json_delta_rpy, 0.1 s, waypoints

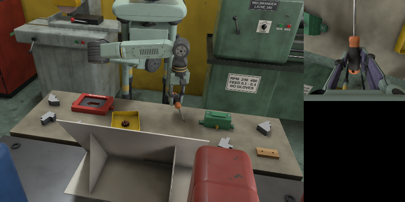R 555 132 990, 0 0 -100, 17 -99 0, 32. Base. Camera 1521 4 1594, -84 2 -54, 0 100 3

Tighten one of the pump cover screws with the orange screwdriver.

{"arm": {"position": {"x": -19.4, "y": 28.8, "z": 10.8}, "rotation": {"roll": 0.0, "pitch": 4.3, "yaw": -3.3}, "grip": 0.24}, "base": {"forward": 0.4, "left": -0.1, "turn_left": 0.0}}
